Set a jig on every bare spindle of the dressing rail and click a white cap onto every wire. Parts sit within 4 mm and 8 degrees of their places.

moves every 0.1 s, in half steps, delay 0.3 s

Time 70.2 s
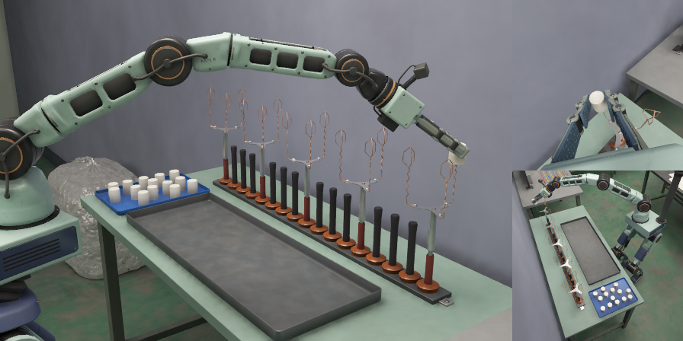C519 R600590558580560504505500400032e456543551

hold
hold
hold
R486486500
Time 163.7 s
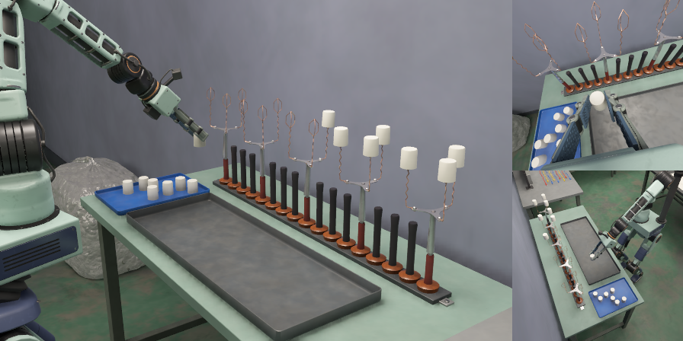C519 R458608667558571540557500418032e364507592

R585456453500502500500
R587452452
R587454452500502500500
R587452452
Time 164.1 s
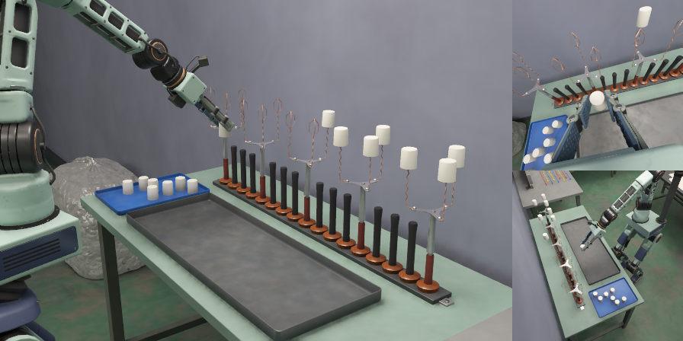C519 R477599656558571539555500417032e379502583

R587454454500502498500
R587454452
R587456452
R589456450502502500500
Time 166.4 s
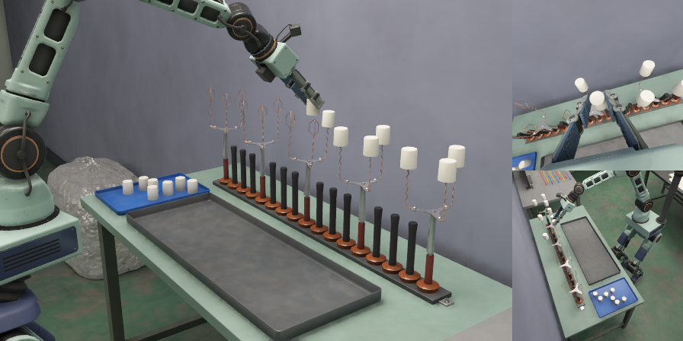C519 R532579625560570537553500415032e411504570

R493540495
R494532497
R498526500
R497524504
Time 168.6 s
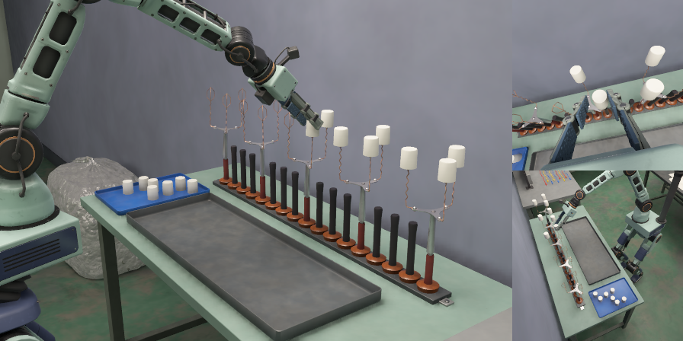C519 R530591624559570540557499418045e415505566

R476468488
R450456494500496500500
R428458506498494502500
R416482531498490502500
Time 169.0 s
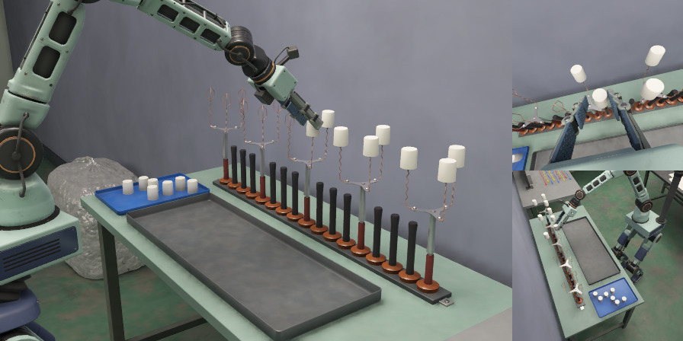C519 R529590624559570540557499418046e414505565

R414514553498488502500
R420538566498486502500
R421542570498486502500
R425546571498486502500
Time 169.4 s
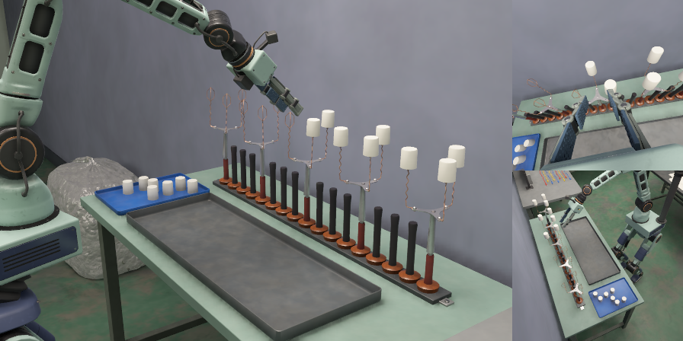C519 R515582626557570543561499421046e402499562

R429548571498486502500
R430548569498486502500
R426548569498486502500
R426546567500486502500
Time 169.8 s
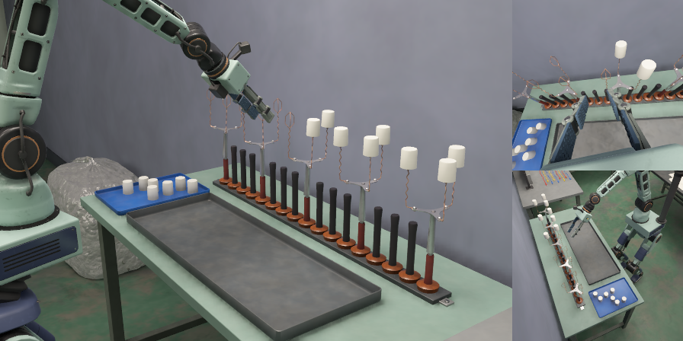C519 R498591641552571547569498427046e399499564

R422546566500486502500
R420544564500484502500
R419544561500484502500
R417542559502484500500
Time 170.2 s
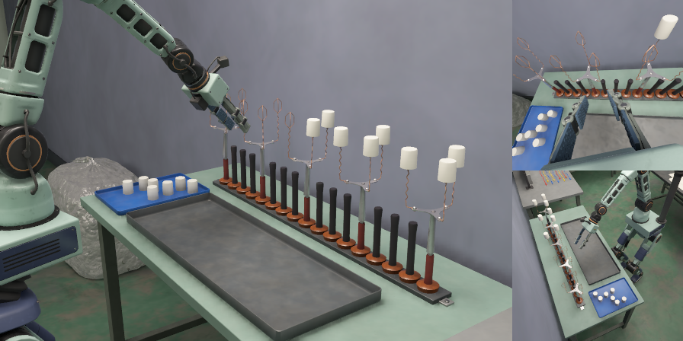C519 R482602656546573551576498435046e399500571

R415540559502484500500
R413540557502484500500
R412540556502484500500
R412538552502484500500
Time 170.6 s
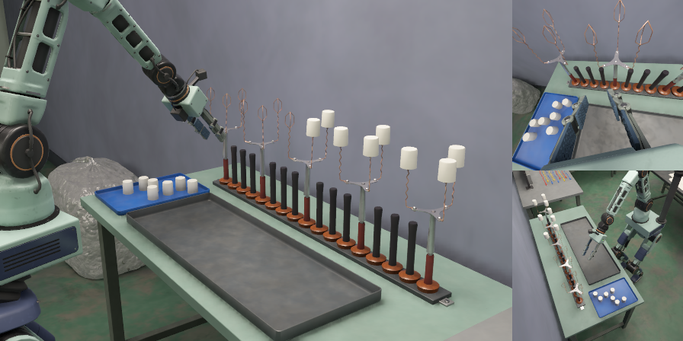C519 R464612670539573556583498444046e399503577

R410538552502482500500
R408540552502482500500
R411544550502482500500
R413550546502484502500e515532545
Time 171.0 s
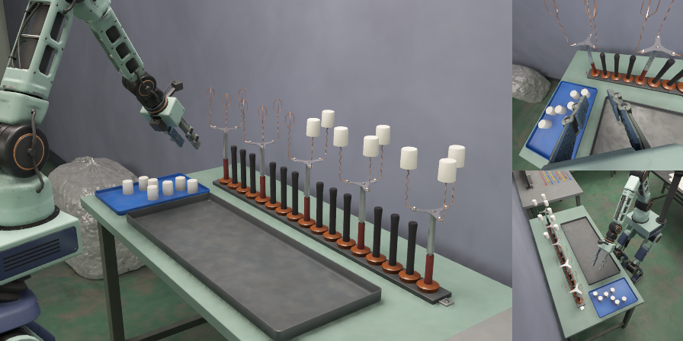C519 R445621683532572561589499454046e399506585

R420560543502486502500e518540550
R435570536502488500500e519548554
R449576528502488500500e521554554
R473560516e522544538
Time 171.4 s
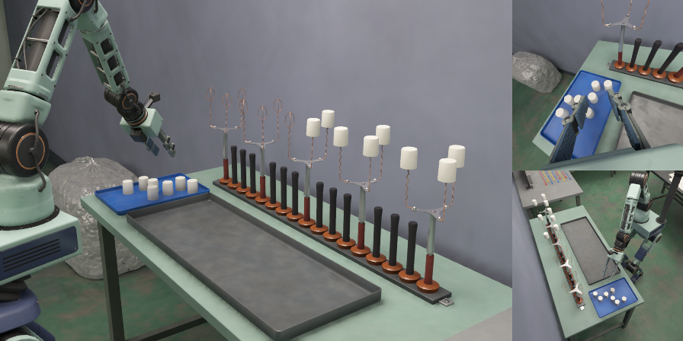C519 R426631694524572566594499466046e399512595

R489540504e518530523
R500516500
hold
R500500500
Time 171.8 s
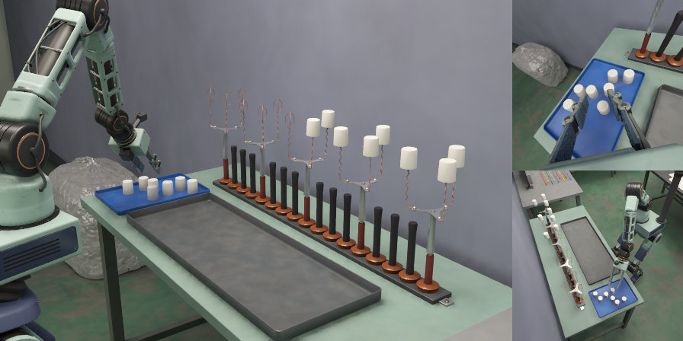C519 R415646701519571568596500473046e403522606

hold
hold
R504512499
R508526499502500500500
R508538499
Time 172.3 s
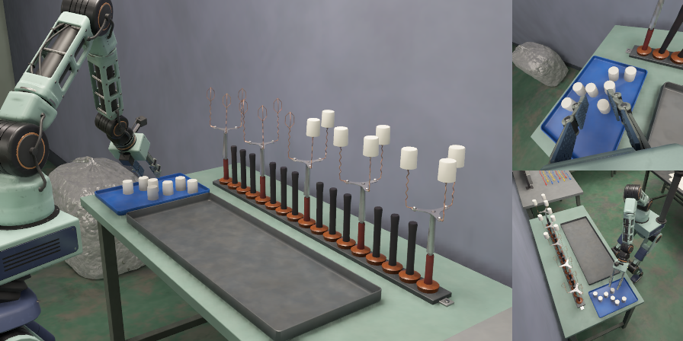C519 R414648701519571568596500474046e404524607

R506542499
R502538500
R500530500
R500522500
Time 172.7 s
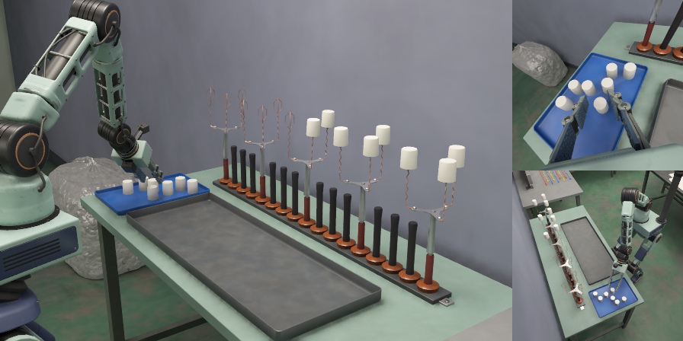C519 R416654700519570568596500473046e408528609

R500518500
R500510500
hold
hold
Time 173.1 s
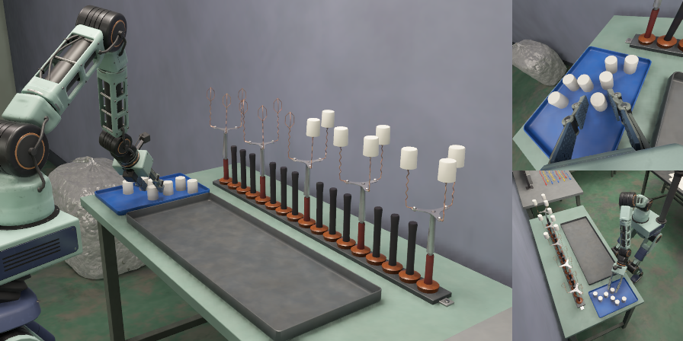C519 R416661700519570568596500474046e410533613

R500500500500500500460
R500500500500500500460
R500500500500500500460
R500500500500500500464
hold
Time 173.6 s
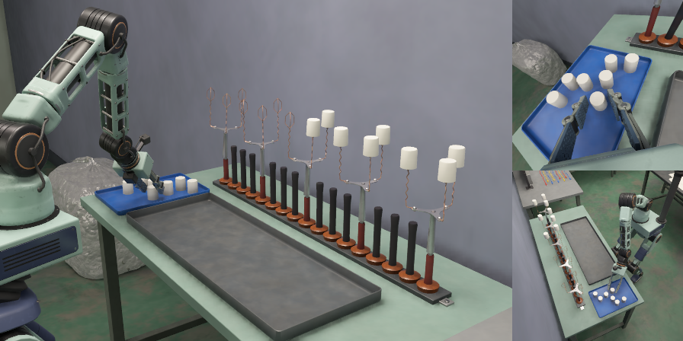C519 R416661700519570569596500474044e410534613

hold
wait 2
R500480500
R502456498
R507426495
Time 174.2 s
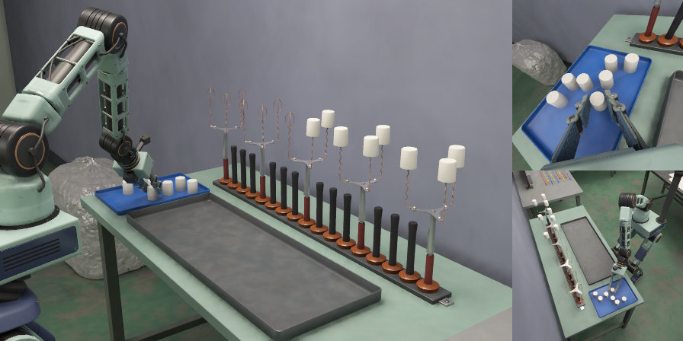C519 R416661700519570569596500474032e410534613

R515406492498502500500
R534400481498508500500
R552410470500512500500
R567422463500514500500
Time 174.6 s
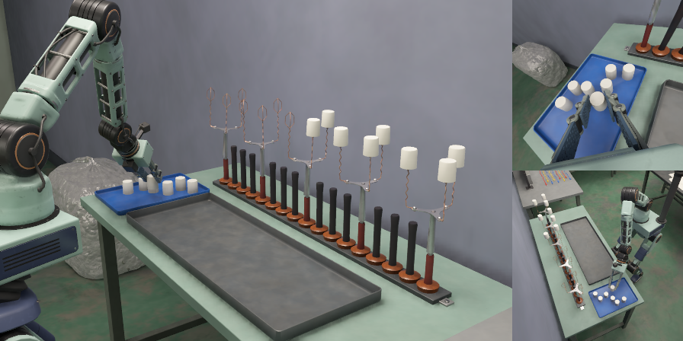C519 R417649700519570568596500473032e408527609

R574430458500516500500
R579436454500518500500
R585442451500518500500
R585448451500518500500
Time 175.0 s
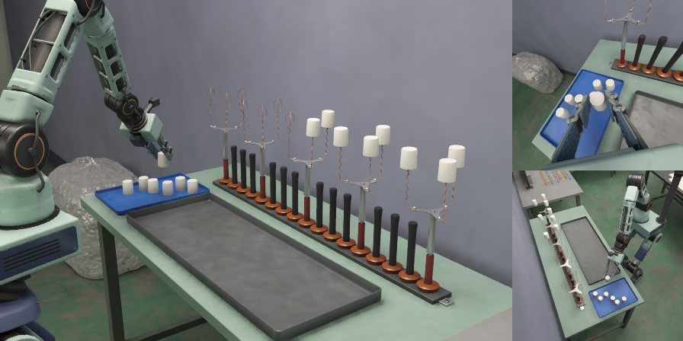C519 R429630693525571566594500465032e402513595

R585448451500518500500
R587448450498518498500
R587448452498518498500
R587446454500518500500
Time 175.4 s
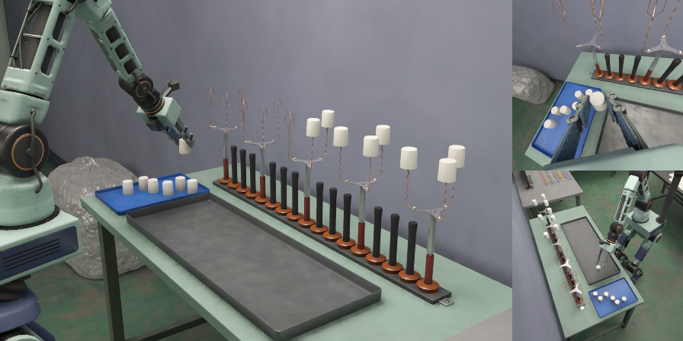C519 R447617682533571563588501452032e400505583

R587444454500518500500
R587444454500518500500
R586442458500518498500
R584442457498518498500
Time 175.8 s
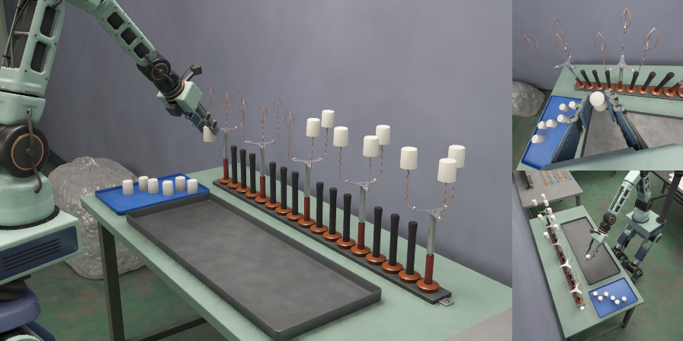C519 R466605670541571557581500441032e397501576

R584442459498516500500
R584440459500516500500
R588440458500518498500e501504508
R588440458500520498500e504506515
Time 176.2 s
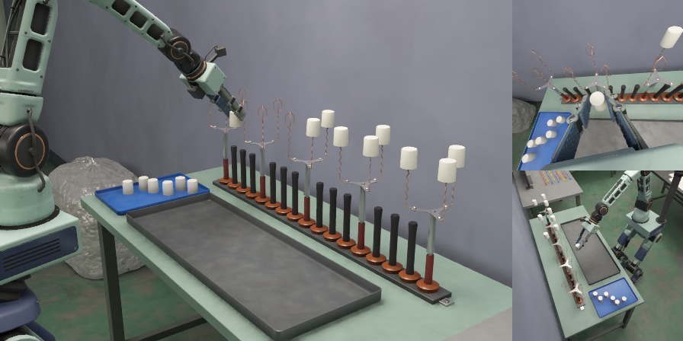C519 R485592661549571551572500431032e394500574

R586446462500520498500e511508518
R588458458500520498500
R582472461500520500500
R553496474500514500500
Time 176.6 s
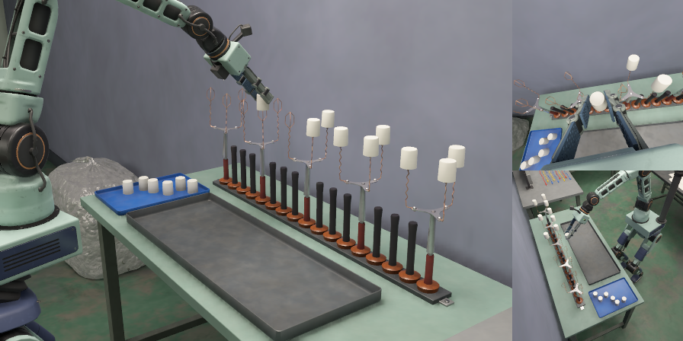C519 R504579651555571544562500422032e395501575

R522518489
R505516497
R500506500500500498500
hold
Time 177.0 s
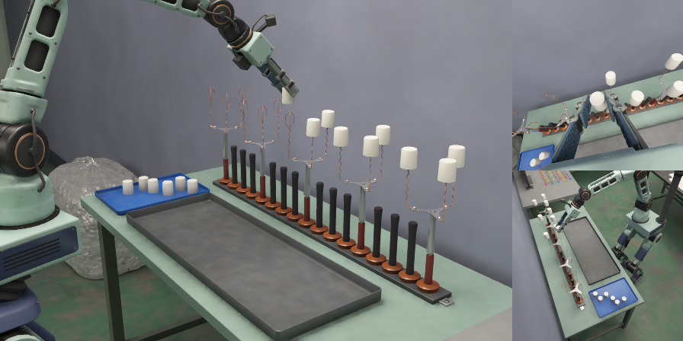C519 R518575644560571537553500415032e400503579

hold
hold
R499516506
R496532512
R496546512
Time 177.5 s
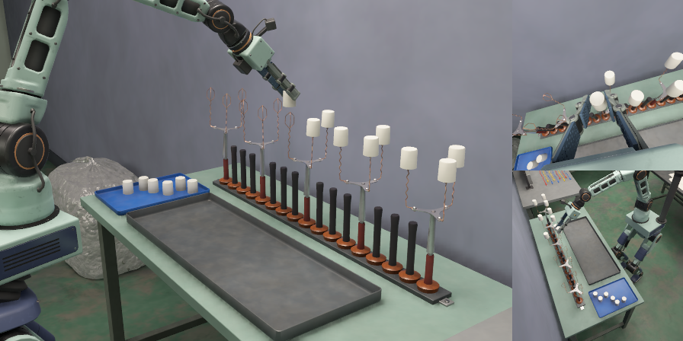C519 R518576644560570537553500415032e401504579

R493548505
R494548501
R494542501
R496534501500500502500
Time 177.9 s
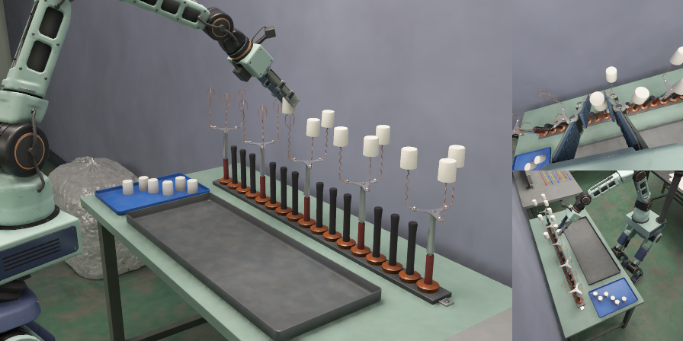C519 R518582646560570537553500415032e402505581

R498526500
R501522496
hold
R505510497
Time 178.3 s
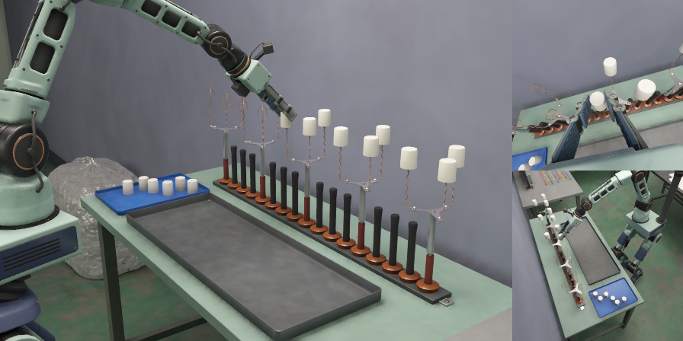C519 R516591646560570538553500415032e404506582

R505500497
R504492499
R502488498
R500488500
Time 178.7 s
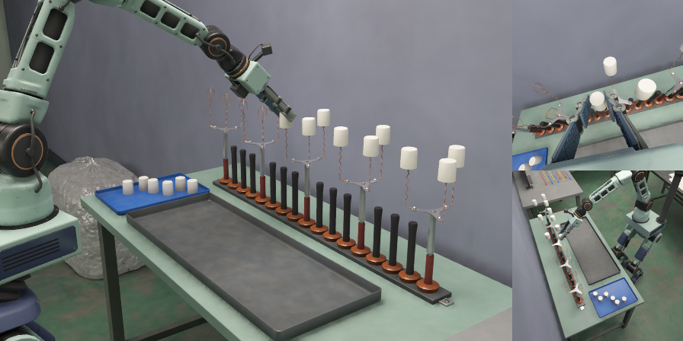C519 R516591646560570538553500415032e404506582

hold
hold
hold
hold
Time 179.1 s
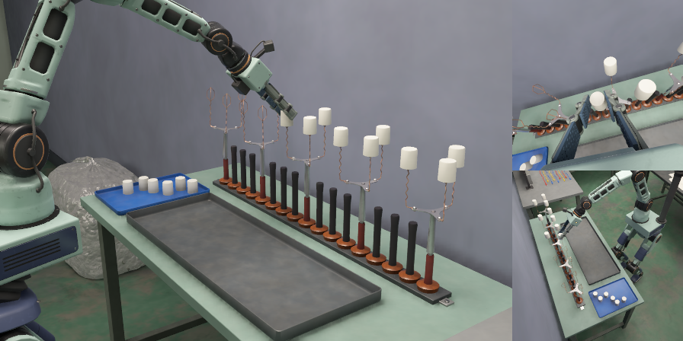C519 R517590646560571537553500415032e403506582

R498506498500498500500
R499510496500496500500
R498506498500496498500
R500502500500498500513
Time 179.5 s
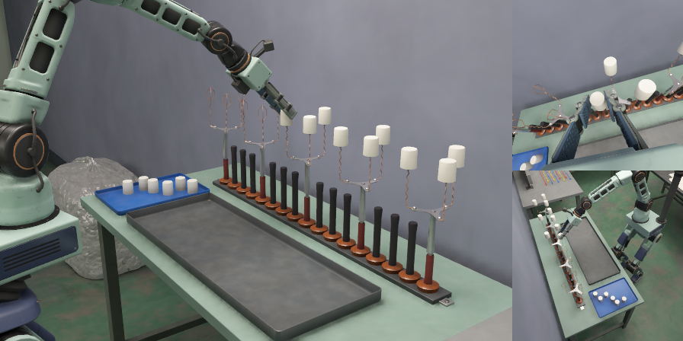C519 R516590646560571537553500415032e403506582

hold
hold
hold
hold
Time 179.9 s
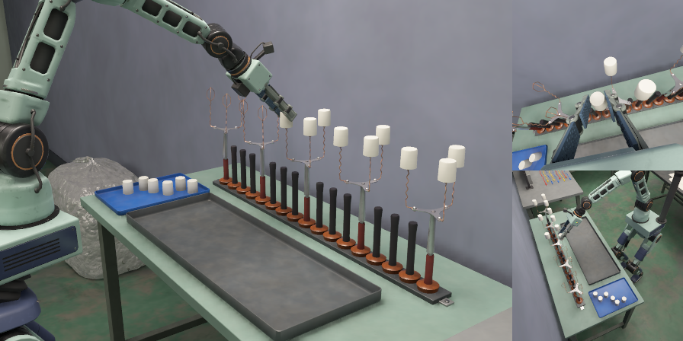C519 R516591646559571539555500416037e404506581

hold
R489484492
R476466488
R449454491500496500500
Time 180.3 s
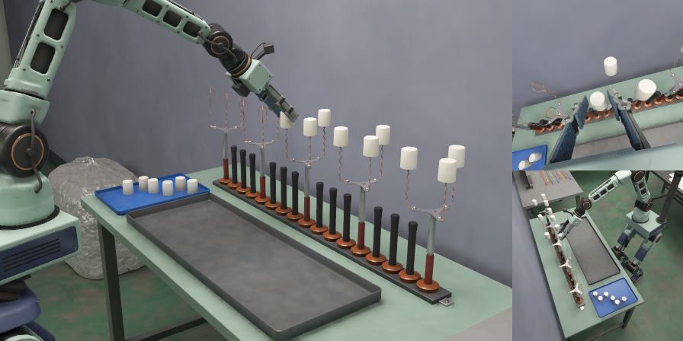C519 R516591646559571539555500416046e405506581

R425456502500492500500
R411480522500490500500
R405510545500486500500
R409532558498484500500
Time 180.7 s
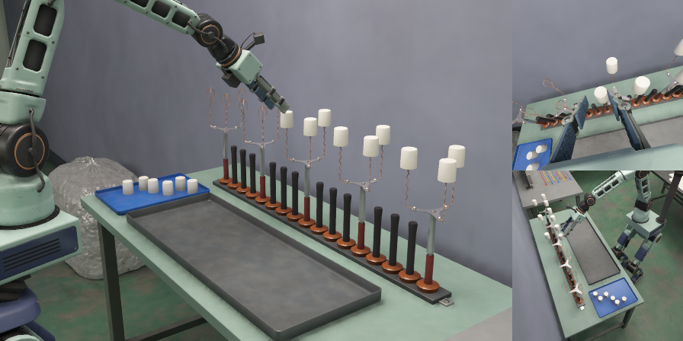C519 R508583644558571540556500417046e399502577

R413540560498484502500
R415544561500484502500
R419546561500484500500
R419546561500484500500
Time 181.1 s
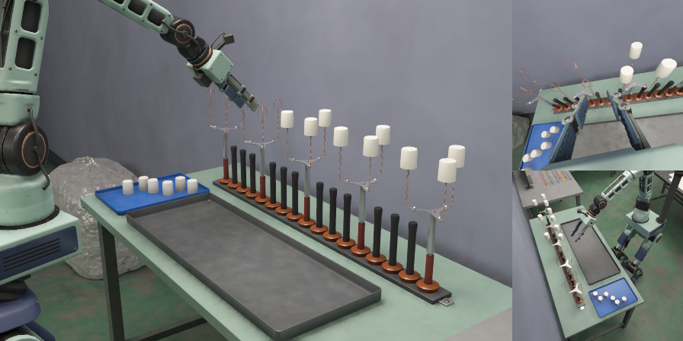C519 R488586654554571546565500424046e389499572

R417548561500482502500
R417546559502482502500
R415544557500484500500
R413544558500484500500
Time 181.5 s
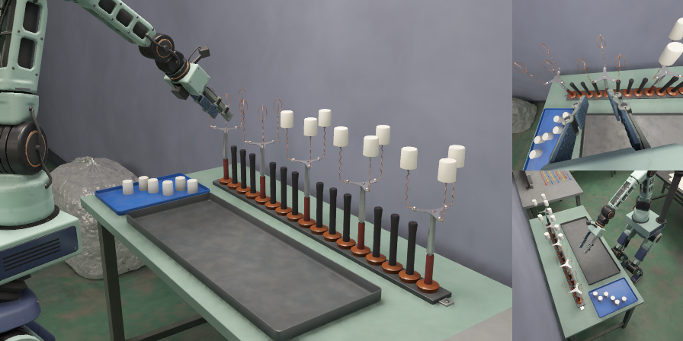C519 R470596668548571552573500432046e386500577

R411544558500482502500
R414544553500482502500
R410542552500484500500
R408542554502484500500
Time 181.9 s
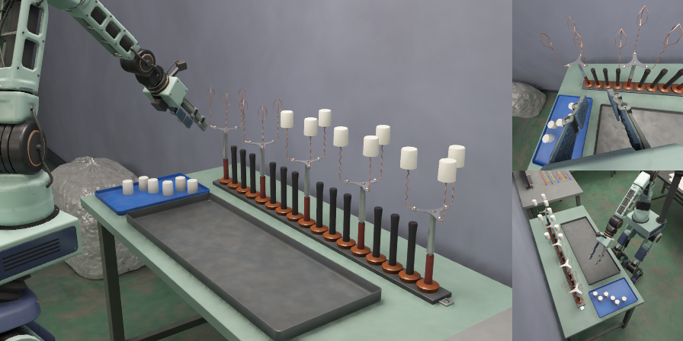C519 R451606681541571557581500442046e384502583

R410540552502482500500
R413540548500482500500
R407542549500482500500
R409546550500482500500
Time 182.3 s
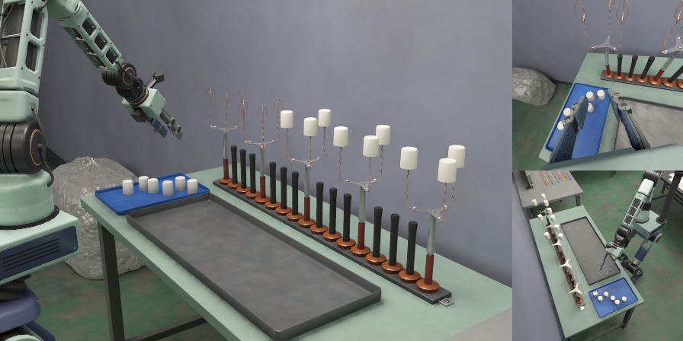C519 R432616693533571562588500453046e381506591

R413548546500484500500
R415554545502484500500
R420560541502484500500e497540544
R431572535500486500500e500546549
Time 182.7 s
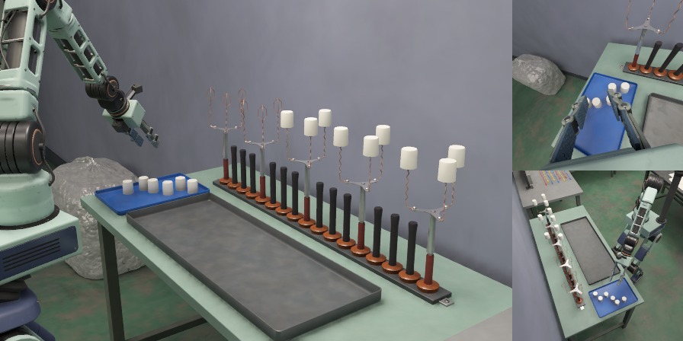C519 R412626704525571566594499465046e376512600

R449576526500490500500e502550549
R471564513e506540537
R491542505e509526522
R500516500e509512510
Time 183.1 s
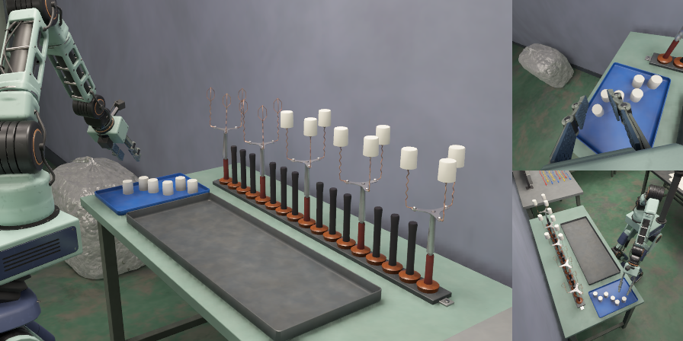C519 R396640713518571568597499475046e373521610

R500504498500498502500e506502501
Re504500501
hold
hold
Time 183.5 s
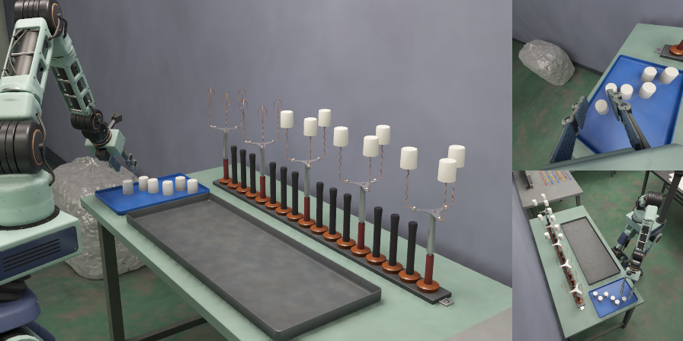C519 R393648714517571569597499476046e374527616

hold
R502514500
R502526502
R502538502
R500542500
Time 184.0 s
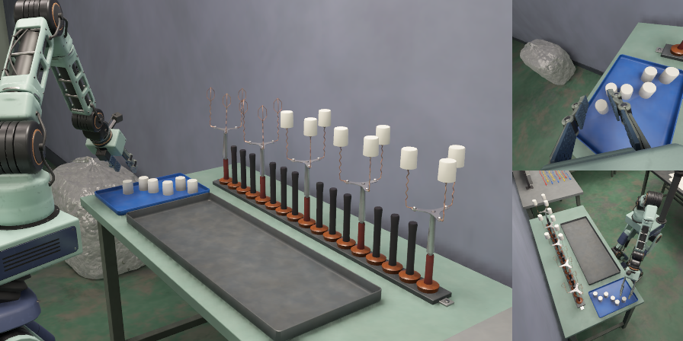C519 R394648714516571569597500477046e374527616

R500540498
R500528500
R500522500
R500518500
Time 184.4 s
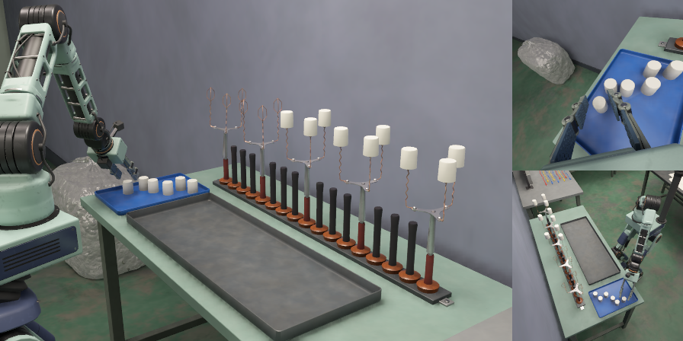C519 R394656715516571568597500477046e375532620

R500510500
hold
hold
R500500500500502500460
